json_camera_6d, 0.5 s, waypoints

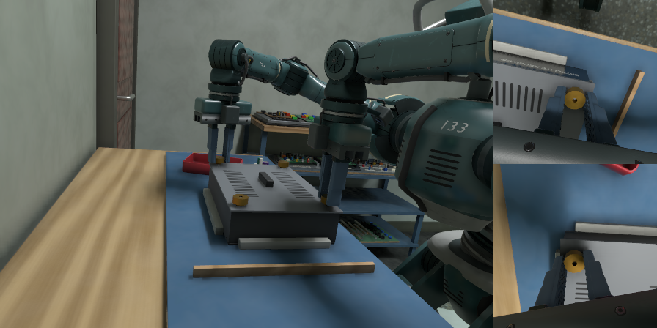R -58 -16 783, -10 96 24, 87 -3 49, 22. L 135 50 595, -10 96 25, 21 26 -94, 23. Base. Camera 272, 10 -96 -24
{"right": {"position": [-0.058, -0.016, 0.783], "rotation": [-0.479, -0.261, 0.838, 0.872, -0.034, 0.488], "gripper": 0.022}, "left": {"position": [0.135, 0.050, 0.595], "rotation": [0.974, 0.041, 0.223, 0.205, 0.262, -0.943], "gripper": 0.023}, "base": [0.000, 0.000, 0.000]}

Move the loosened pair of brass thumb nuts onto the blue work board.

{"right": {"position": [-0.057, -0.019, 0.783], "rotation": [-0.992, -0.069, -0.103, -0.082, -0.257, 0.963], "gripper": 0.000}, "left": {"position": [0.135, 0.049, 0.595], "rotation": [0.214, -0.215, 0.953, 0.973, 0.140, -0.186], "gripper": 0.000}, "base": [0.000, 0.000, 0.000]}
